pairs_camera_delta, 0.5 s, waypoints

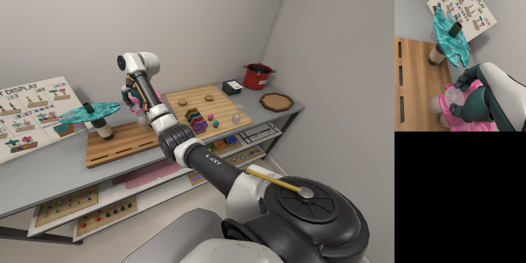R -292 -127 647, -3 67 74, -96 -22 16, 32, tips 15 23 124, 24 68 125, 6 71 126, -10 42 57, -22 41 52. Base. Head -35 45. Camera 622, 3 -67 -74

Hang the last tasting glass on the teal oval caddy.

position x=+0 y=+0 z=+0 grip=+8 thumb thumb_x=+0 thumb_y=-3 thumb_z=+0 index index_x=+0 index_y=+6 index_z=+0 middle middle_x=+0 middle_y=+3 middle_z=-1 ring ring_x=+0 ring_y=-2 ring_z=+8 little little_x=+1 little_y=-2 little_z=+7 | base forward=+0 left=+0 turn_left=+0.0
